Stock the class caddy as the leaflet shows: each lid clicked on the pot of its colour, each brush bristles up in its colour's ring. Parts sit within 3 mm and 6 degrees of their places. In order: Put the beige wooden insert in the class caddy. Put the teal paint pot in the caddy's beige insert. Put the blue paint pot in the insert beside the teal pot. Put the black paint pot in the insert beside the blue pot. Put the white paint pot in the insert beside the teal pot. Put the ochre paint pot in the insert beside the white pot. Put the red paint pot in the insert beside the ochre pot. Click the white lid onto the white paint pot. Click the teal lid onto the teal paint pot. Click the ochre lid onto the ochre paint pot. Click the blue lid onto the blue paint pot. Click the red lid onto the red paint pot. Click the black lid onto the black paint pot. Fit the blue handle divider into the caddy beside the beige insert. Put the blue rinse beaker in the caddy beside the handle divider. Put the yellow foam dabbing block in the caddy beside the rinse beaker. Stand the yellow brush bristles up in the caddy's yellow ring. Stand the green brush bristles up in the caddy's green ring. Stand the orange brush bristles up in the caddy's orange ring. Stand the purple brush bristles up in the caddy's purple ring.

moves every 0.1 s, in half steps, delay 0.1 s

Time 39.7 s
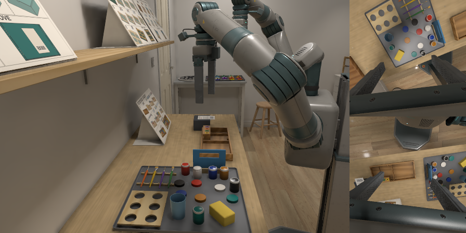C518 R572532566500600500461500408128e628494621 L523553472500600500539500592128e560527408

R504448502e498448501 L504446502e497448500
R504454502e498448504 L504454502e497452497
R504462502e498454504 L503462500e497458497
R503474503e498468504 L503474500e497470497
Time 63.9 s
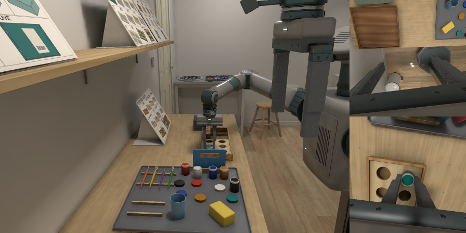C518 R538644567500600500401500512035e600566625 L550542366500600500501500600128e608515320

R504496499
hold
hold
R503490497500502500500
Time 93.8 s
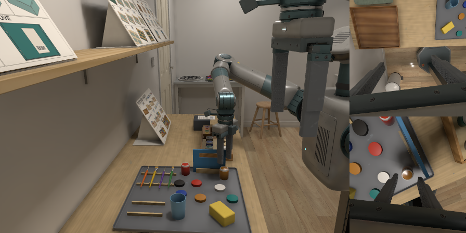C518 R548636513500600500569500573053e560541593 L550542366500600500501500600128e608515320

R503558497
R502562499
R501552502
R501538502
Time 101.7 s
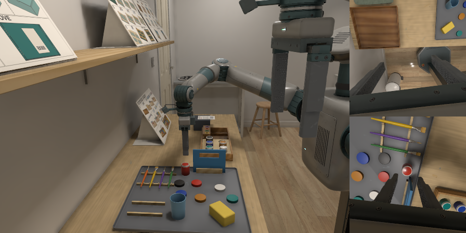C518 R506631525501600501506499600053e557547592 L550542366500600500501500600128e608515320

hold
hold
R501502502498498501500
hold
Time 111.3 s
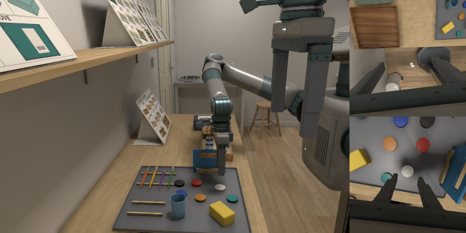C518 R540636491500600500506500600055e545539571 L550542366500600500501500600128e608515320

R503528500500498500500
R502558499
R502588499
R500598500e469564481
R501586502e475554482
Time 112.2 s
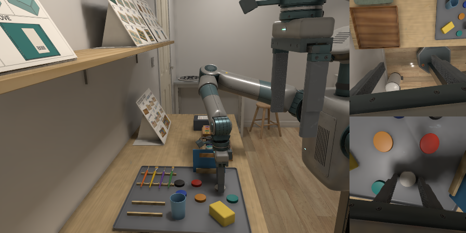C518 R540655491500600500505500600055e539552568 L550542366500600500501500600128e608515320

R501500502500500500460
R501498502500500500490
R501494502498500501490
R501470502498500501490
R501440504
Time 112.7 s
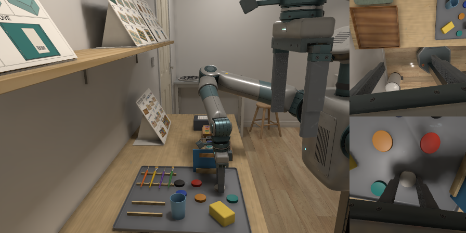C518 R540656491500600500505500600043e539552568 L550542366500600500501500600128e608515320

R503398513
R507368525e550418537
R510352551502502499500e570414559
R514358578e589426585
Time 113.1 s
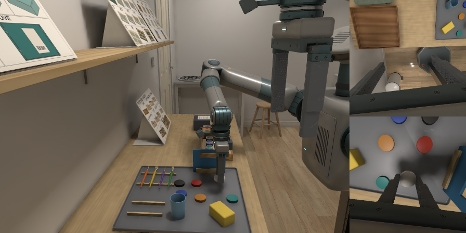C518 R540642493499600500505501600043e544544572 L550542366500600500501500600128e608515320

R520388615502504499500
R525424642
R529460664502504499500
R531482673502504499500e638550646
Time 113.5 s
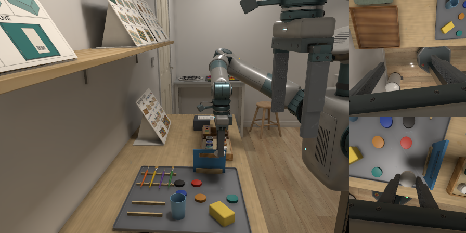C518 R542622509499600500507500600043e560535590 L550542366500600500501500600128e608515320

R535496674502506499500e646562634
R538500675e655574622
R547504673502506499500e659590608
R550512668e658598591
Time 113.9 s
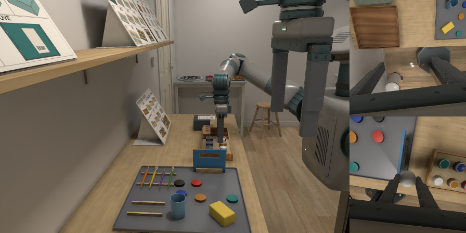C518 R547620537499600499509501600043e585544613 L550541366500600500501500600128e608515320

R547546642
R539580610504502499500
R527594566504502499500
R515586534
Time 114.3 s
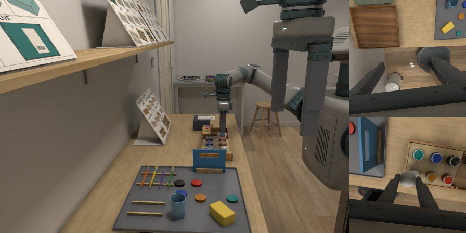C518 R554625561500600499511501599043e608561627 L550541367500600500501500600128e608515320

R507556512
hold
R503508500
hold
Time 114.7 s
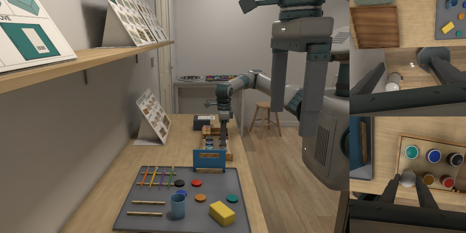C518 R555637565500600500512500599043e612567628 L550541366500600500501500600128e608515320

hold
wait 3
R503498497
hold
hold
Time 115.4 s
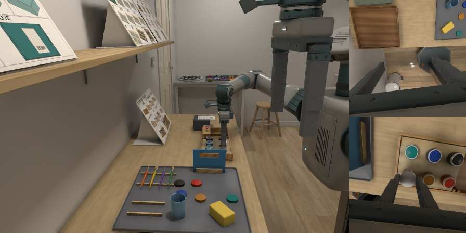C518 R555637565500600500512500599043e612567629 L550541366500600500501500600128e608515320

R502498499
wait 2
R503500500
R506504501499502498500
R506516501
R504526499
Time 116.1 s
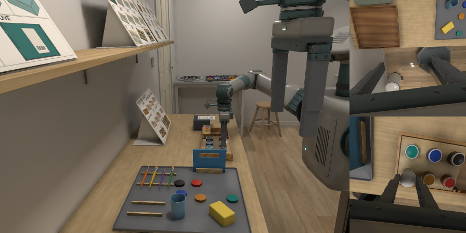C518 R556637565500600500512500599043e612567629 L550541366500600500501500600128e608515320

R503528500
R502522499
R502518499
R503514500
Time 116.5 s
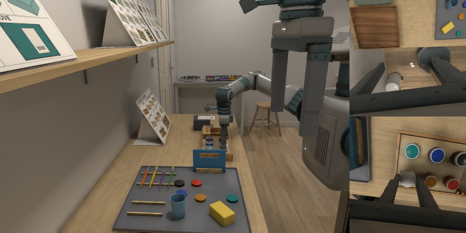C518 R556642565501600500513500599043e612568629 L550541366500600500501500600128e608515320

R503510500
hold
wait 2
R503508500
R503512500
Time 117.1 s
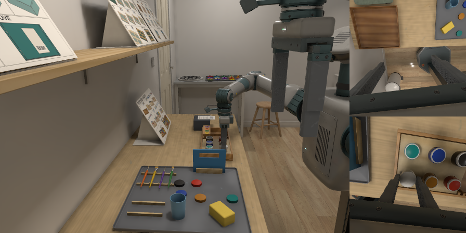C518 R556643565500600500513500599043e612569629 L550541366500600500501500600128e608515320

R503516500
R503516500
R501518502
R501516502
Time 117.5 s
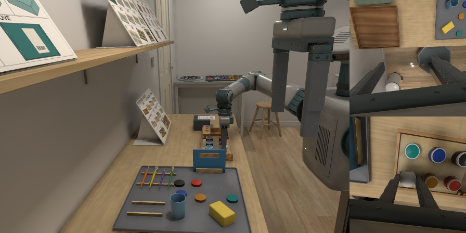C518 R556643565500600500513500599043e612569629 L550541366500600500501500600128e608515320

R501510502
R503502500
R503500500
hold
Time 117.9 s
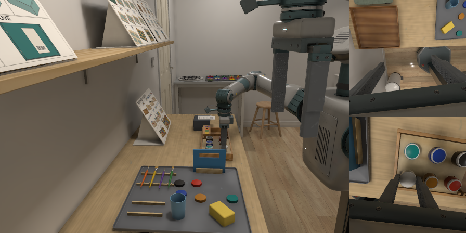C518 R556643565500600500513500599043e612569629 L550542366500600500501500600128e608515320

hold
hold
hold
hold
R503500500500500500510
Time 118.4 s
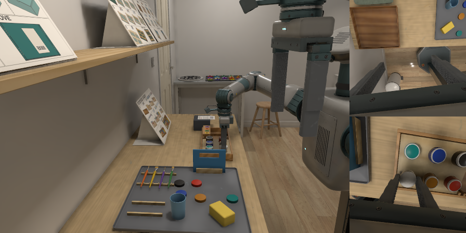C518 R556643565500600500513500599043e612569629 L550541366500600500501500600128e608515320

R503500500500500500507
hold
hold
R502484499
R500460497
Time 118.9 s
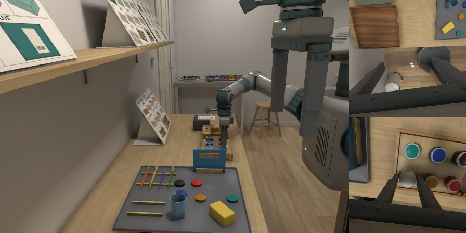C518 R556644565500600500513500599050e612569629 L550541366500600500501500600128e608515320

R497428490e492468496
R493396475
R483388447500498500500
R470402411
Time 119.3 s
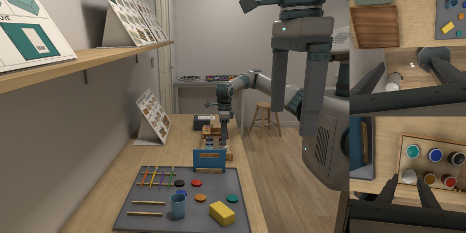C518 R555634564500600500513500599050e611565628 L550541367500600500501500600128e608515320

R462432379500496500503
R459462356e355396416
R466484343500496500500e349406401
R475496335e350416387
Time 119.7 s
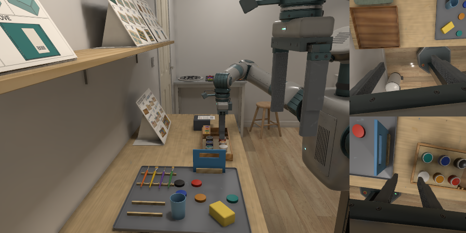C518 R549621547500600500511500599053e593550619 L550541366500600500501500600128e608515320

R484500333498496501500e358428375
R494500333497496500500e368438365
R499500334497496500500e379444356
R507500333497496500500e388452349
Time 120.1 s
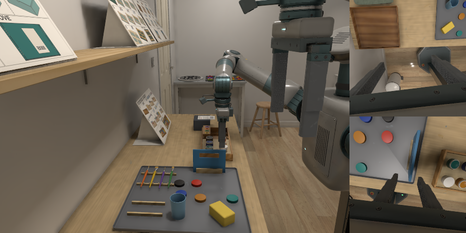C518 R546620520500600501509499600053e569536599 L550542366500600500501500600128e608515320

R511506335497496500503e399462343
R513514338
R512532349
R511554368496498501500
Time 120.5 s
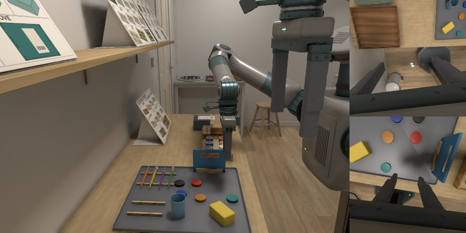C518 R547621492500600501507499600056e551528573 L550542366500600500501500600128e608515320

R508568398
R507572438
R503558469498498501500
R503536487
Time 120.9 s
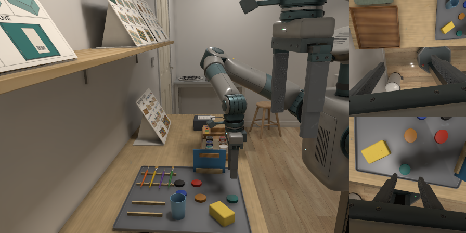C518 R548631474500600501506499600056e541532552 L550542366500600500501500600128e608515320

hold
hold
hold
hold
